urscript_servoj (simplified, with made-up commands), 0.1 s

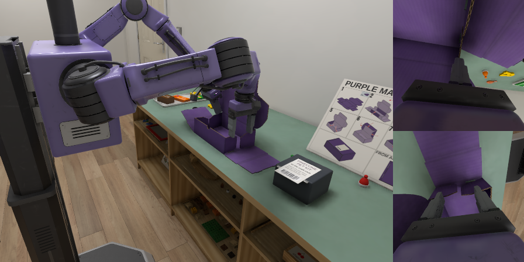R joints 105 23 61 78 -45 -86 -16, 572 -112 880, 0 0 -100, -100 1 0, 72. L joints 134 -10 13 92 -23 -22 46, 615 112 884, 44 -1 -90, 0 100 -1, 0. Torso joints 706. Base. Camera 9 -788 1274, 44 80 -42, 88 -48 1
right: servoj([1.8386, 0.3941, 1.0726, 1.3577, -0.7919, -1.4930, -0.2821])
right: rq_move(60)
left: servoj([2.3428, -0.1678, 0.2267, 1.6006, -0.4001, -0.3809, 0.7987])
left: rq_move(255)
set_torso([0.706])
set_base([0.000, 0.000, 0.0000])

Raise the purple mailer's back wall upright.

right: servoj([1.8307, 0.3905, 1.0689, 1.3533, -0.8031, -1.4845, -0.2857])
right: rq_move(59)
left: servoj([2.3293, -0.1617, 0.2286, 1.5923, -0.4024, -0.3963, 0.7985])
set_torso([0.705])
set_base([0.000, 0.000, -0.0002])
